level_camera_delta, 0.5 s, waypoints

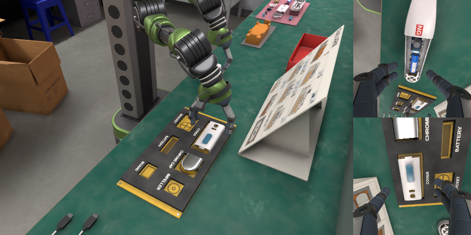R 100 541 588, 0 100 0, -87 0 50, 92, tips 0 -56 149, 12 54 150, -12 54 149. L 128 529 878, -19 95 -24, 95 12 -28, 57, tips 0 38 145, 12 -37 146, -12 -37 147. Base. Camera 603, 0 66 75, 100 0 0

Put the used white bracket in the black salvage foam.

R500500506500500500534t500485497i500516497m500516497 L500500500500500500496t500496500i500504500m500504500 B500500500
